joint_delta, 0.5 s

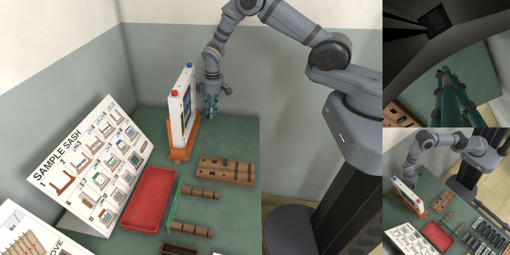R joints 43 -21 55 99 -7 28 -38, 537 -253 841, 1 0 -100, 16 -99 0, 19. Torso joints 821. Base. Camera 478 600 1468, 14 -76 -64, -99 -15 -3

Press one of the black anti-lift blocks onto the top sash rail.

R473469334528453671359482 B500500500
